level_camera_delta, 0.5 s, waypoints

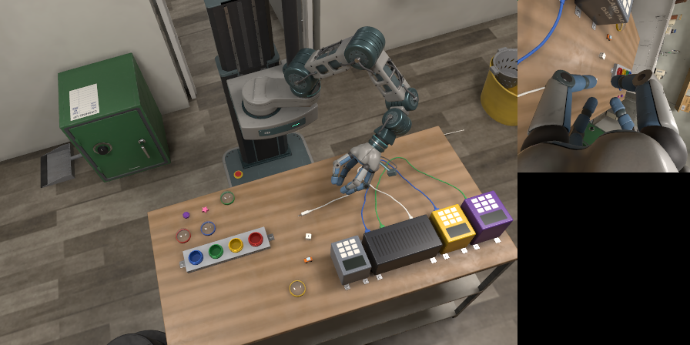R 126 1278 729, -67 54 -51, -73 -59 33, 40, tips 0 -30 157, 30 0 157, 0 30 157, -30 0 157. Base. Camera 2186, -10 84 53, 99 12 0

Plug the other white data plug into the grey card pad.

R461543506503528495499t500499500i500500500m500500500r500500500 B500500500
